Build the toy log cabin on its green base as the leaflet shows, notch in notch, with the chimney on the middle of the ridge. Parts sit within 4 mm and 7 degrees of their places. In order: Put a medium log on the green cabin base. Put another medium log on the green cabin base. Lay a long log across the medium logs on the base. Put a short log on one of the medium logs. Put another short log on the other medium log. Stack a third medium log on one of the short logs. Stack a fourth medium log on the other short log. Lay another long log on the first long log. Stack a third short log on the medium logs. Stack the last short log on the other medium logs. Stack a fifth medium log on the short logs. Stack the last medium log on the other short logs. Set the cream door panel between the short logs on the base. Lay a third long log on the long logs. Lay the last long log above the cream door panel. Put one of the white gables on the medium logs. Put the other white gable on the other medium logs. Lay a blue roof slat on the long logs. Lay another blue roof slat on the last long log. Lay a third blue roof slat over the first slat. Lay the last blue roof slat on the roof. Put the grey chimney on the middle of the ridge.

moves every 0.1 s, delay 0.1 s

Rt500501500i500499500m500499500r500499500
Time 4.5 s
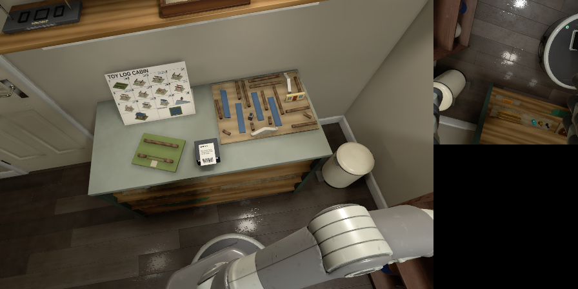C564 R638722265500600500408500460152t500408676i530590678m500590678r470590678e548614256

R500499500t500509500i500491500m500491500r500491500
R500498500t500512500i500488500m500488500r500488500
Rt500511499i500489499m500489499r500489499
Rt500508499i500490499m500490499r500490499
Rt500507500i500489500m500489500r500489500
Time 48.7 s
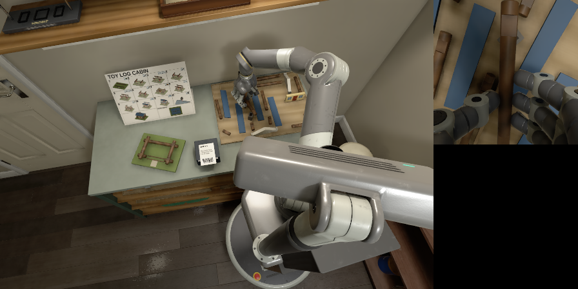C564 R516760445501600499413500451014t500481675i530517677m500517678r470518678e575645379

R437500482500486501500e467504508
R438500480500486500500e466506507
R439500479500486500500e464506506
R439499478500486501500e463506504
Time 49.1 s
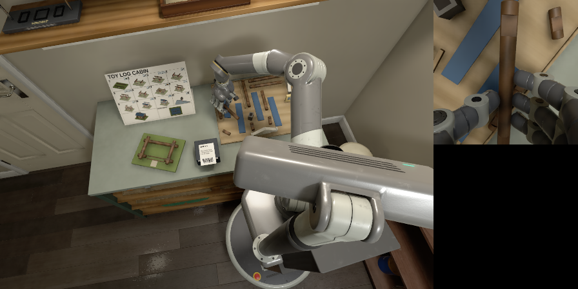C564 R488761436501600499425500434014t500481675i530517677m500517678r470518678e560647383

R440499476500486501500e462506502
R440500474500486500500e461509501
R440500472501487500500e461510500
R441500471501487500500
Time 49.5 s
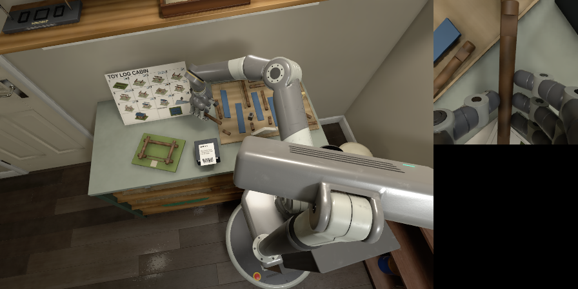C564 R461761424501600499441500419014t500481675i530517677m500517678r470518678e542650383

R443500471500487500500
R442500471500488501500
R442500471500488501500e457515491
R442500470500489500500e455517488
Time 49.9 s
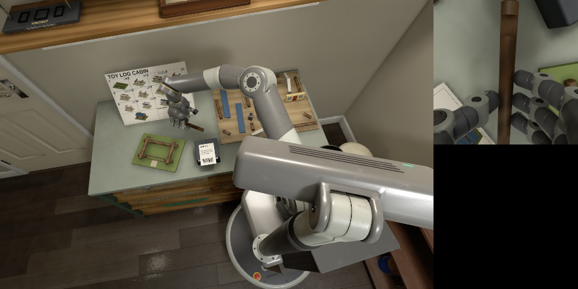C564 R435761411501600499458500409014t500481675i530517677m500517678r470518678e523655380

R442500471500490500500e453518484
R444500472500491501500e454519481
R451502475501492501500e460518480
R459503479501494501500e465519482
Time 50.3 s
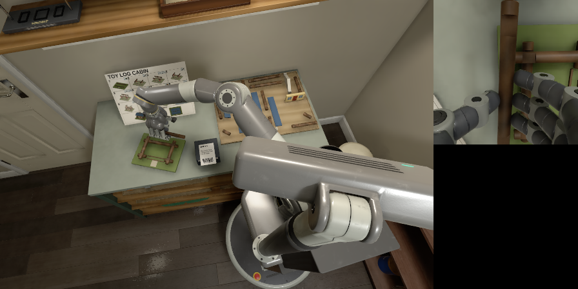C564 R410761397502600499472499404014t500481675i530517677m500517678r470518678e502663373

R474509487
R488515494500499501500
R497510499t500507498
R500503500
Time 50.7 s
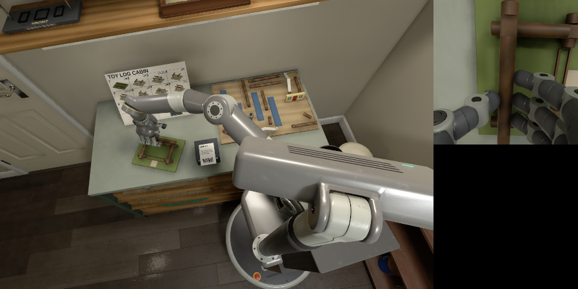C564 R400766392501600499477500403014t500481675i530517677m500517678r470518678e491671367

hold
hold
R500507500
R500514500501500501500
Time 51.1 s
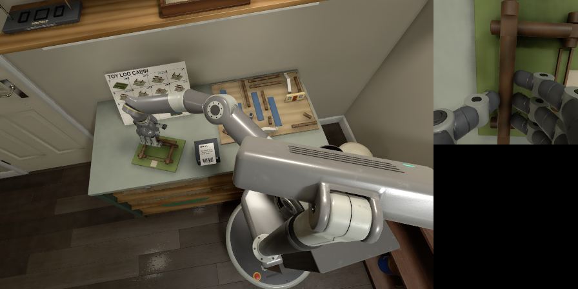C564 R400766392501600499477500403014t500480675i530517677m500517678r470518678e491671367

R500514500
R501508500
R501503500
hold
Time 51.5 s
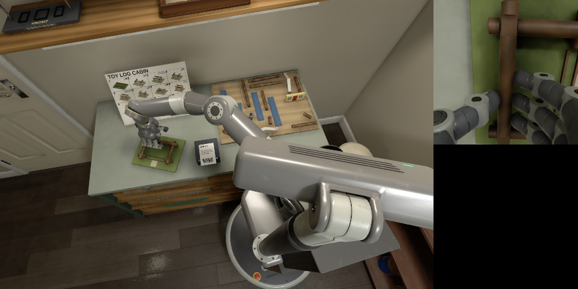C564 R400771392500600500477500403014t500480675i530517677m500517678r470518678e491673368

hold
Rt500504499i500498499m500497499r500498499
Rt500501500i500499500m500499500r500499500
Rt500498500i500502500m500502500r500502500
Rt500497500i500503500m500503500r500503500
Rt500496500i500504500m500504500r500504500
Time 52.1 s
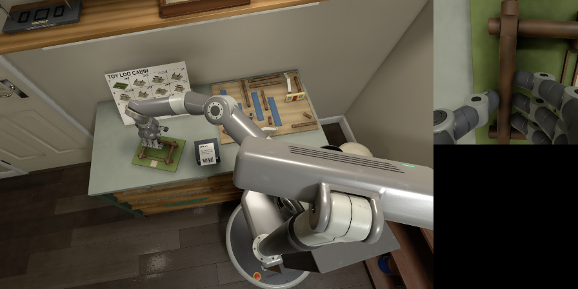C564 R400771392500600500477500403015t500479676i530518678m500518678r470519678e491673368

Rt500495500i500505500m500505500r500504500
Rr500504500
Rm500503500
hold
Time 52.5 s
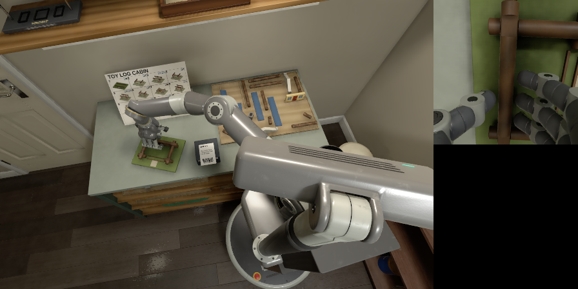C564 R400771392500600500477500403024t500475676i530522678m500522678r470523678e491673368

Rt500499500i500501500
R500495500
R500487500
R500481500
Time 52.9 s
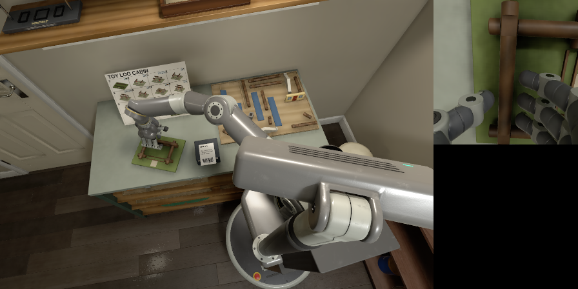C564 R400770392500600500477500403028t500473676i530524678m500525678r470525678e491673368

R500480500
R500485500
hold
hold
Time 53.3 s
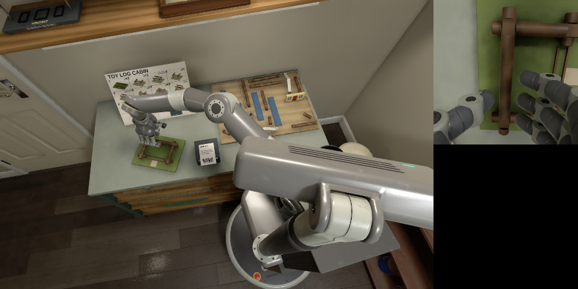C564 R400762392500600500477500403028t500473676i530524678m500525678r470525678e492669367

hold
hold
R512492503500502500500t500491500i500509500m500509500r500509500
R527485507500505500500t500486500i500514500m500514500r500514500
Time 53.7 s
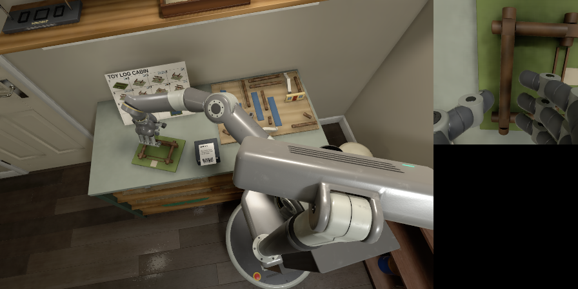C564 R400762392500600500476500403028t500473676i530525678m500525678r470525678e492669367

R545486512500509500500m500512500e540473519
R557493515499512500500r500507500e551474522
R563497516499515500500t500497500e554473518
R564498516499516499500e552476513
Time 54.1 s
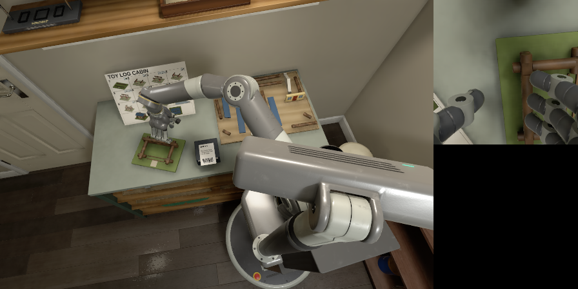C564 R421758399500600501462500408054t500460676i530538678m500538678r470538678e509657375

R564499516499517499500
R564500517499518500500
R564500517499518500500
R564500517499519499500e546484499
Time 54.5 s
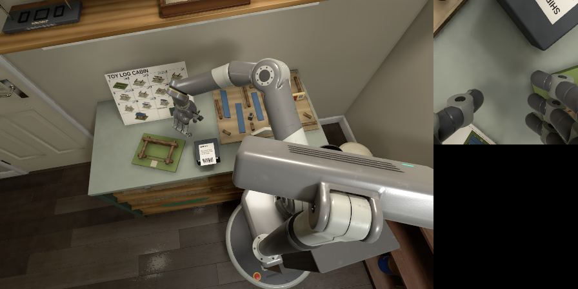C564 R450757406499600500438500421055t500460676i530538678m500538678r470538678e532646379

R564500516499520499500e545486497
R564500516499520499500e543486493
R564499515500521499500e540486490
R564500514500522499500e539486489
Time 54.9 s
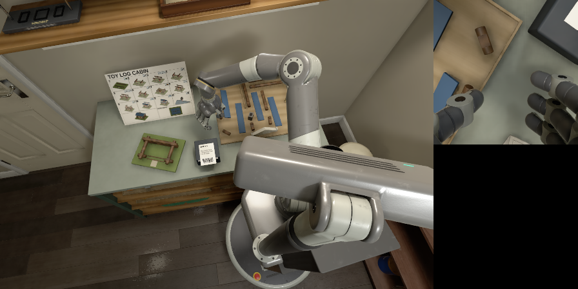C564 R475757413500600500419500441055t500460676i530538678m500538678r470538678e553639378

R564500513500521500500e537487487
R565500511499521500500e536488485
R565500509499521499500e534490483
R565500508500522499500e532490482
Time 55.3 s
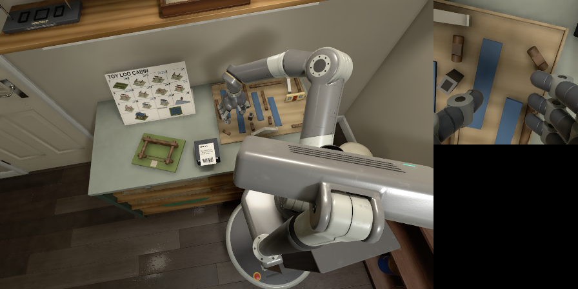C564 R507757420500600500403500475055t500460676i530538678m500538678r470538678e570633372

R565500507500521500500
R565500505500521500500
R566500505500521499500
R565500504499520499500
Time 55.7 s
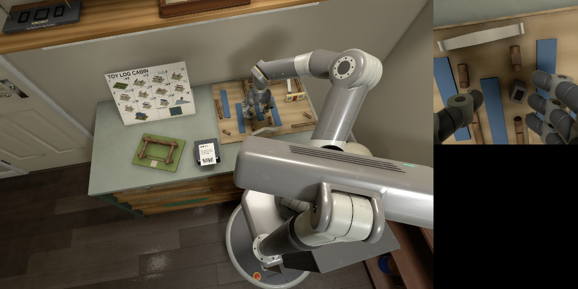C564 R537757423500600500400500508055t500460676i530538678m500538678r470538678e585628363

R565500504499519500500e526499483
R565500504500518500500e526501483
R566500504500517499500e523501485
R565500504500517499500e521503487
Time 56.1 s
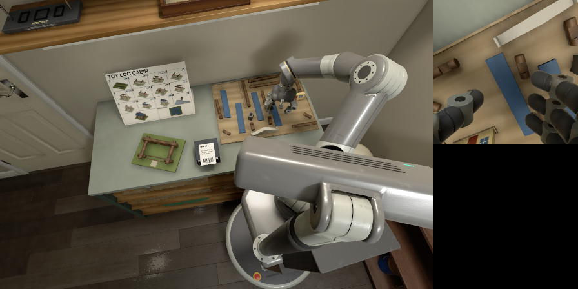C564 R562757425499600500406499534055t500460676i530538678m500538678r470538678e596627355

R564502504500516500500
R563505504500514500500
R555510504500511499500
R544515503500509499500
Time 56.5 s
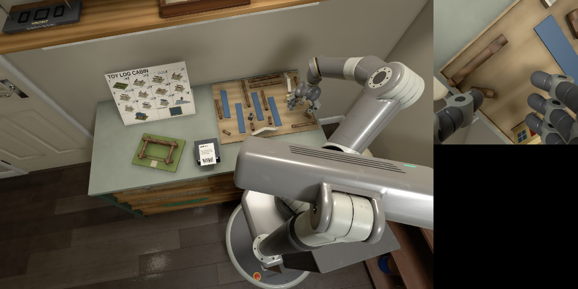C564 R595759428499600500418500558055t500460676i530538678m500538678r470538678e606630350

R525519502500505499500
R510520500500502499500
R502513500e505508503
Re503503500
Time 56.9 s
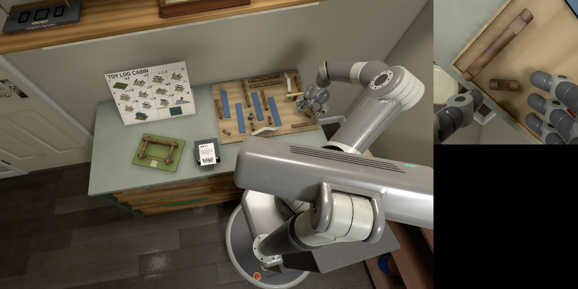C564 R604766429499600499422500563055t500460676i530538678m500538678r470538678e611636352

hold
hold
hold
hold
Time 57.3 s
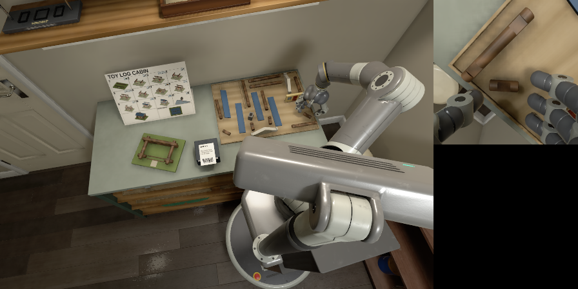C564 R604767429500600499422500563055t500460676i530538678m500538678r470538678e611637352

R499510499
R498520498
R499523498
R500520499
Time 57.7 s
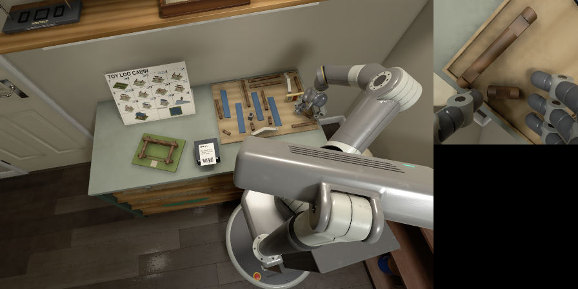C564 R604773428500600499422501563055t500460676i530538678m500538678r470538678e612639354

R499512500
hold
hold
Rt500504500i500496500m500496500r500496500
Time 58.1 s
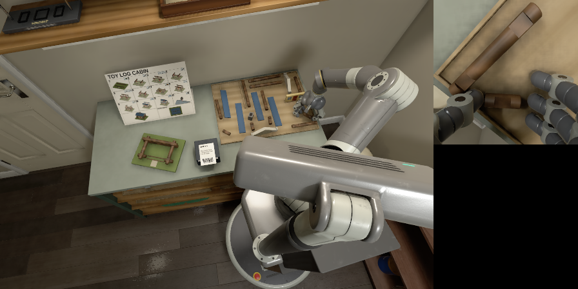C564 R604777428500600499422500563055t500460676i530538678m500538678r470538678e612642356

Rt500505500m500495500
Rt500505500i500496500m500495500r500496500
Rt500505500i500496500m500495500r500496500
Ri500496500r500496500
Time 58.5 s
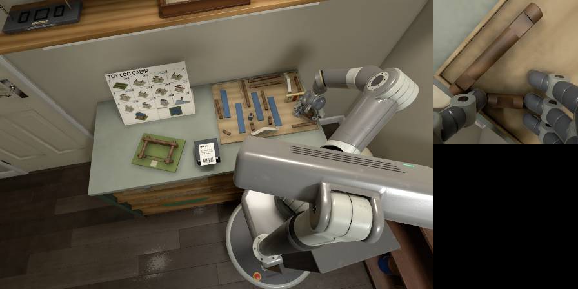C564 R604777428500600500422500563046t500464676i530535678m500533678r470534678e612642356

Rt500503499i500499500m500498499r500499500
Rt500506499i500499500m500497499r500499500
Rt500509497i500498499m500495498r500497499
Rt500508498m500494499
Rt500508498i500496499m500492498r500496499
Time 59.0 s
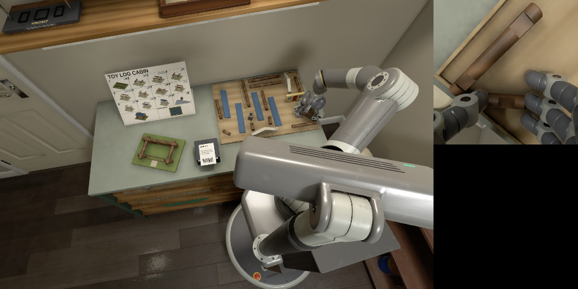C564 R604777428500600500422500563042t500468675i530532677m500533678r470531678e612642356

Ri500497500r500498500
Rt500506499m500490498
Rm500492499
R500497500t500504499i500501500m500493499
R500483499t500503499r500501500
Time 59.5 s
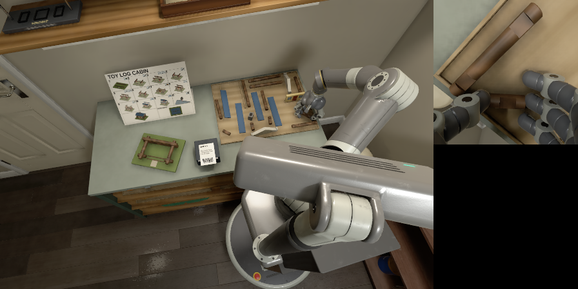C564 R604777428500600500422500563041t500469675i530528677m500534678r470528677e612642356

R497466499t500502500i500502501m500494499
R484453495500498500500t500501500r500502501
R470451490500497500500e484467479
R455462486500497500500m500493499
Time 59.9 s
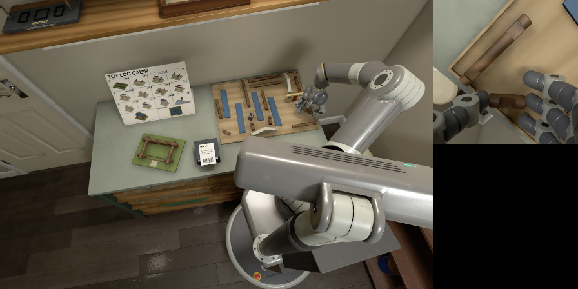C564 R601764427500600500421500562042t500468675i530530678m500534678r470529677e609633351

R444476482499497501500m500495499
R436488480499496501500t500502500i500501500
R435495480499496500500
R435499479499496500500t500502500e476490503
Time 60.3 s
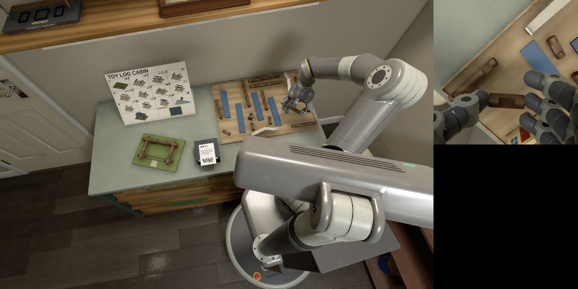C564 R578752419500600501418500558042t500467676i530530678m500533678r470530678e598621345

R436500480500495501500e478493505
R436500479500495501500r500501500e477493507
R436499479499495500500e475495509
R435500479499495500500
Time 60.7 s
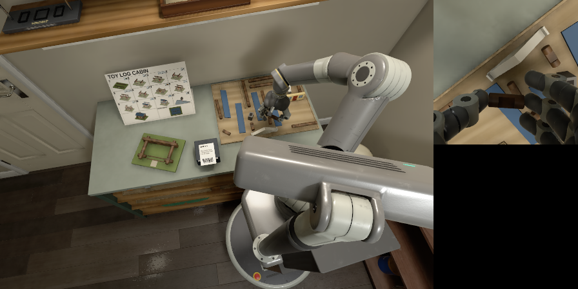C564 R549751410500600501415500552043t500467676i530531678m500533678r470530678e587616347

R436500480500495501500
R436500480500495501500
R436500480500495501500m500495499
R436500480499495501500e472505516
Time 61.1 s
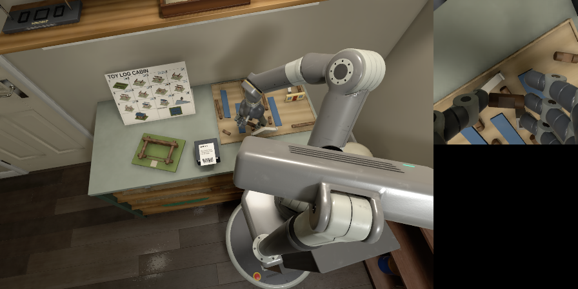C564 R520752400501600500411501545043t500467676i530531678m500533678r470531678e573615351

R436499480499495501500e471508517
R437500480500495501500e467509515
R436500479500495501500e464510514
R436500479500495500500e462512514
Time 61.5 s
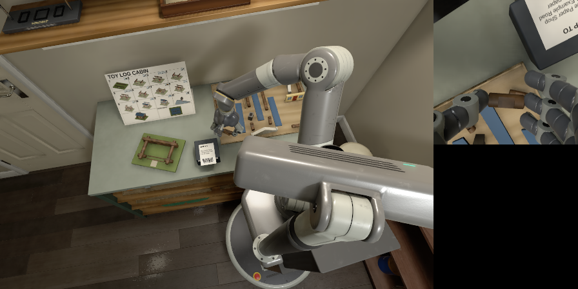C564 R495752391501600499408501539043t500467676i530531678m500533678r470531678e558618358

R436500480500495500500e460514513
R436500480500495501500e459515510
R436500480500495501500e458516507
R436500479500496501500e456518505
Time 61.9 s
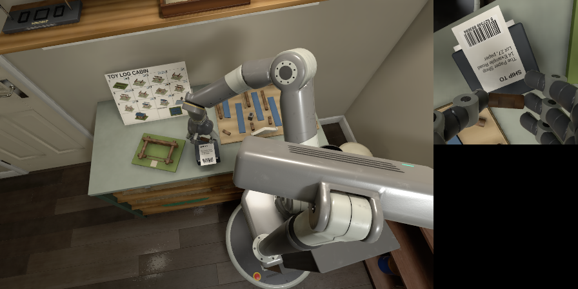C564 R463752380501600499405501531043t500467676i530531678m500533678r470531678e540624363

R437501480501496501500e455519503
R437504480501496501500e453523501
R439508480500496501500
R449517484500497501500
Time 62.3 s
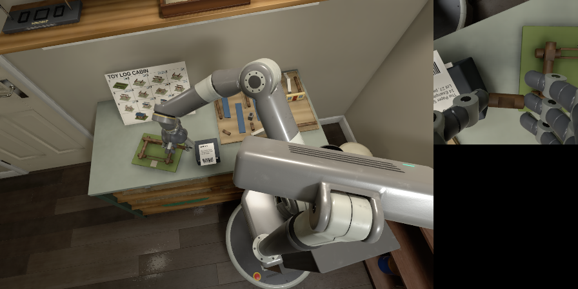C564 R434752371501600499403501525043t500467676i530531678m500533678r470531678e519634365

R462524488501498501500
R480525494
R494522499
R501513501
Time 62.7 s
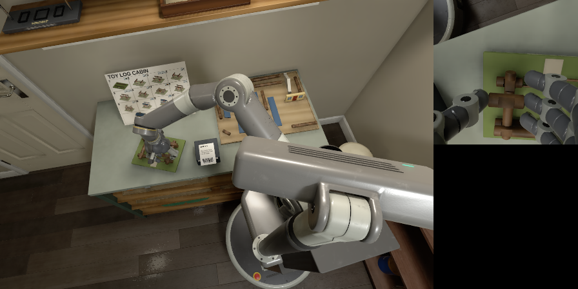C564 R417762364502600499402502522043t500467676i530531678m500533678r470531678e502645363

R501504501
hold
R501500500
R501501500
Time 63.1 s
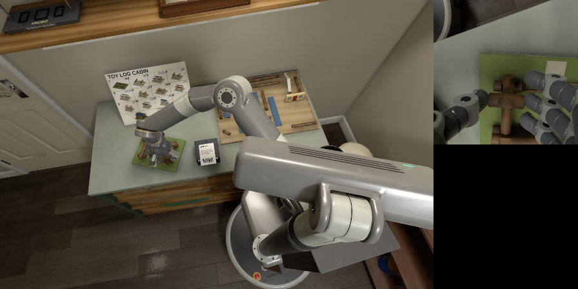C564 R417765365501600500402501522043t500467676i530531678m500533678r470531678e502647363

R499508500
R497515500499499500500
R497513501
R499507501500500500500
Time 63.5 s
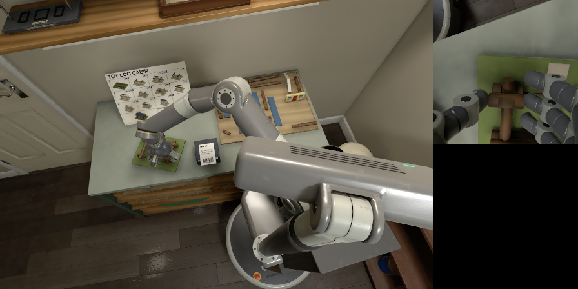C564 R417768364501600499402501522043t500467676i530531678m500533678r470531678e500649364

R501503499
hold
hold
Rm500497500
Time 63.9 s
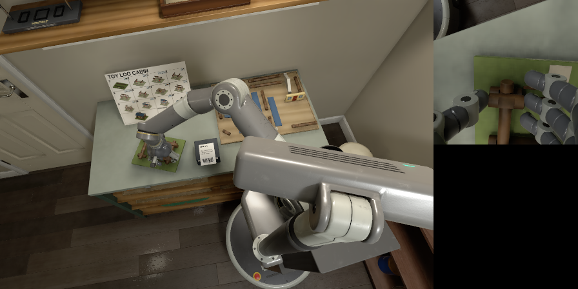C564 R416771364501600499402501521043t500467676i530531678m500533678r470531678e500650364

Rt500501500m500499500
Rt500499500i500501500m500501500r500501500
Rt500497500i500503500m500502500r500503500
Rt500496500i500504500m500503500r500504500
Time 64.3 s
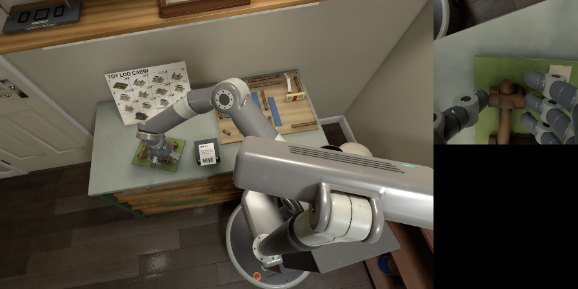C564 R416771365501600499402501521044t500466676i530532678m500534678r470531678e500650364

Rt500495500i500505500m500504500r500505500
Rt500494500i500505500m500504500r500505500
Rr500504500
hold
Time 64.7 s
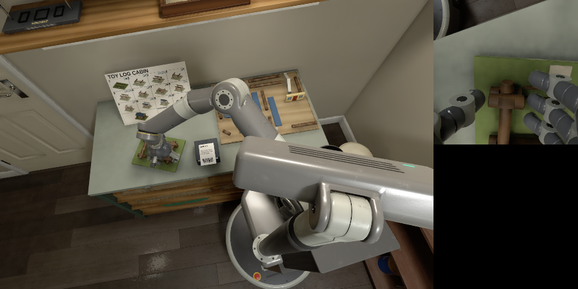C564 R416771364501600499402501521054t500461676i530537678m500538679r470537678e500650364

hold
R500498501
R500491500
R500484500e505494500
R501481500
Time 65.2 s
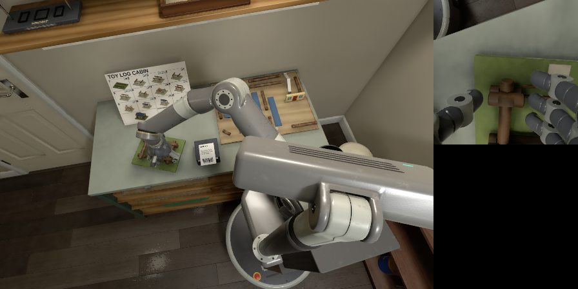C564 R416769365501600499402501521056t500459676i530538678m500539679r470538678e500649364

R501482500
R500489500
hold
R500500500
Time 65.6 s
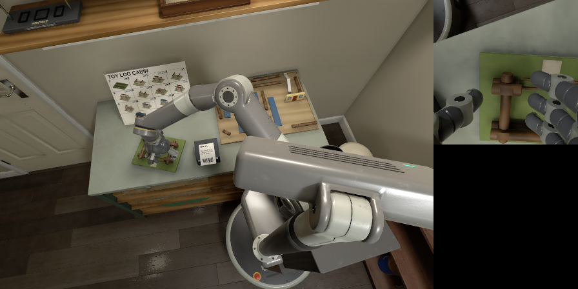C564 R416762365500600499402501521056t500459676i530538678m500539679r470538678e503646363

hold
hold
hold
R508488505500501500500t500501500m500499500
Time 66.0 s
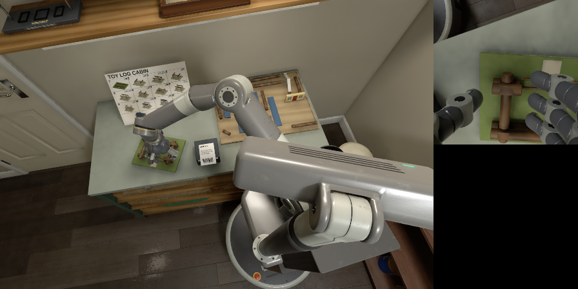C564 R416762365501600499402501521056t500459676i530538678m500539679r470538678e502646363

R519477510500502500500
R537478518499504500500
R551487526498506500500e545479511
R558494531497507501500
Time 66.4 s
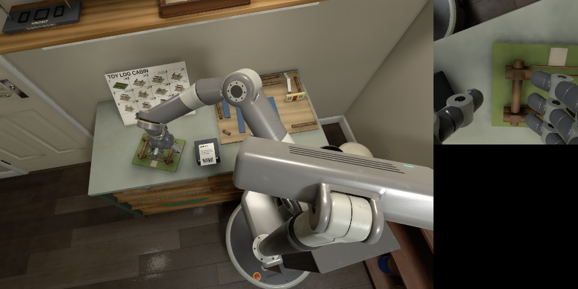C564 R425755369500600499403501525055t500460676i530538678m500538679r470538678e511639364

R560497531497508501500
R560499530497508500500
R559500529497508500500e546490504
R559501530498509501500e546492502
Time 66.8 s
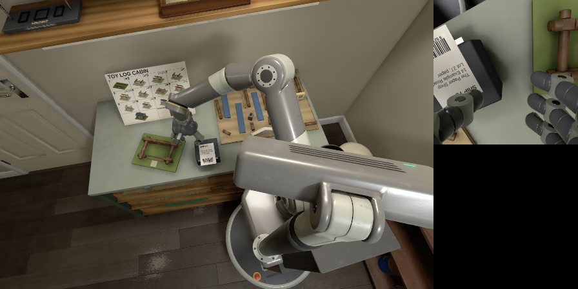C564 R448753381498600496406500534055t500460676i530538678m500538679r470538678e533631368

R560501530498509501500e544494500
R559504529498508500500e540497500
R556509529498507500500
R546517524498505500500
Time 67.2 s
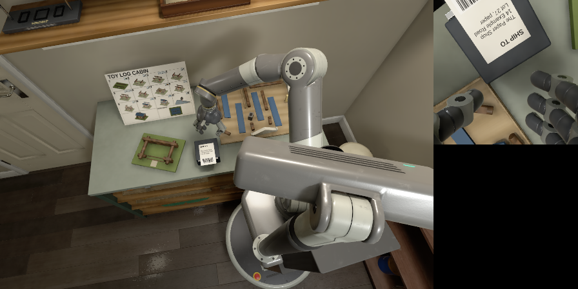C564 R477754397496600493412500548055t500460676i530538678m500538679r470538678e553628369

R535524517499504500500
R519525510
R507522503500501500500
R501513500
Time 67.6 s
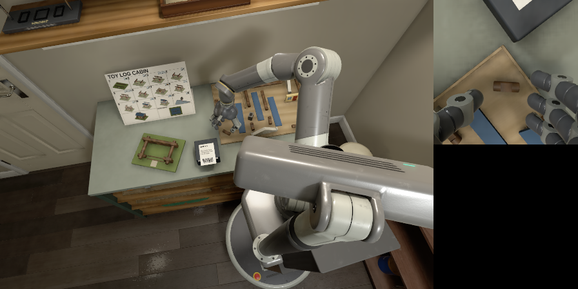C564 R493763405494599491415500553055t500460676i530538678m500538679r470538678e562632372

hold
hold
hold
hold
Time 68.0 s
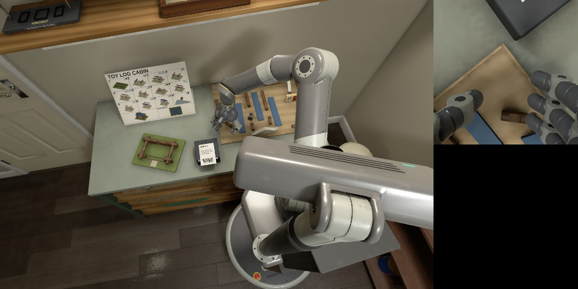C564 R493767405494599491415500553055t500460676i530538678m500538679r470538678e561633373

R500497502500507500500
R501494503500515500500
R501495504501525499500e498492494
R501498504501533499500
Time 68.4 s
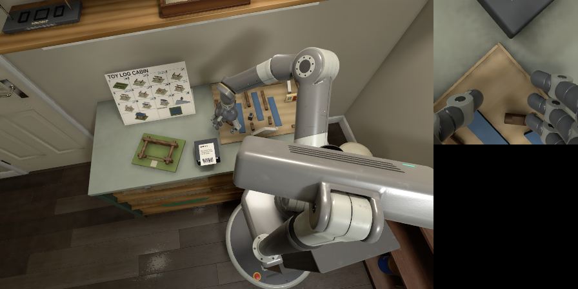C564 R493765406493599492422500563055t500460676i530538678m500538679r470538678e561632372

R501500503501536499500
R501500503501536499500
R500499503500537499500
R501499503500537499500
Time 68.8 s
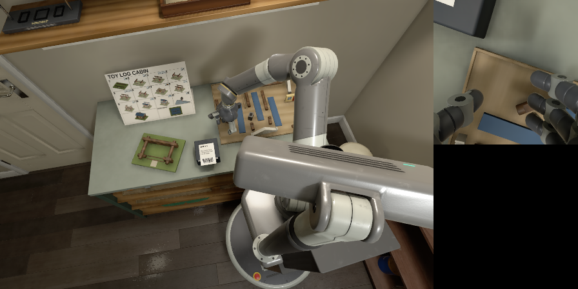C564 R494765408492600497465500594055t500460676i530538678m500538679r470538678e557628369

R501500503500537499500
R500500503500537499500e484493492
R500500503500537498500
R501500503500537498500t500501500m500499500
